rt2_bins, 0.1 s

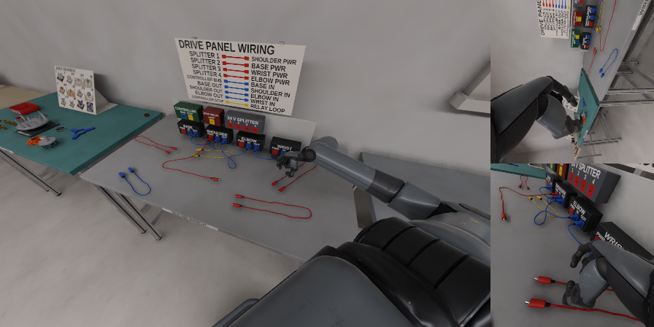R 470 -458 46, -3 34 -94, 99 -13 -8, 15, tips 17 24 107, 26 69 109, 6 44 75, -13 40 67. L 517 391 286, 66 41 -64, -64 74 -19, 15, tips 17 -24 123, 25 -69 125, 6 -44 75, -13 -40 66. Base. Head -31 44. Camera 120 -42 598, 62 -37 -70, -51 -86 0

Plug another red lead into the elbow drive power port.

0 125 137 124 127 138 128 222 128 128 128 128 128 128 128 128 128 128 128 128 128 128 128 128 128 128 214 128 128 128 128 128 128 128 128 128 128 128 128 128 128 128 128 128
